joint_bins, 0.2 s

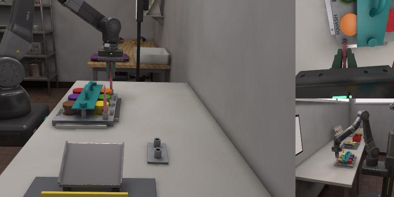R joints -33 27 97 0 57 122, 450 172 976, 0 0 -100, -100 -1 0, 11. Torso joints 453. Base. Camera 558 -971 1268, 6 94 -33, 100 -5 4

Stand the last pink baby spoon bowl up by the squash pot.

128 132 130 128 122 128 21 128 128 128 128
